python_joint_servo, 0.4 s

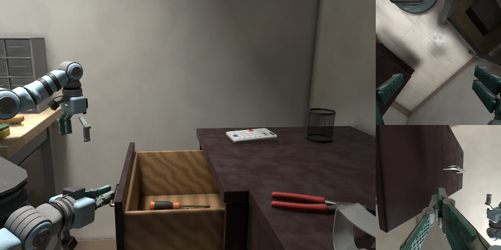R joints -25 9 133 29 -30 -20, 394 -170 182, 94 28 -18, -29 96 0, 0. L joints 69 0 46 0 -115 0, 552 212 218, 0 0 -100, 0 100 0, 120. Torso joints 125. Camera -46 -790 554, 74 62 -25, 64 -77 1
right.servo_j([-0.438, 0.159, 2.329, 0.508, -0.525, -0.341])
right.gripper.move(0.000)
left.servo_j([1.210, -0.001, 0.797, -0.001, -2.008, -0.001])
left.gripper.move(0.120)
torso.move(0.125)

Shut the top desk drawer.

right.servo_j([-0.366, 0.243, 2.238, 0.462, -0.477, -0.215])
left.servo_j([1.219, -0.005, 0.774, -0.005, -1.996, 0.001])
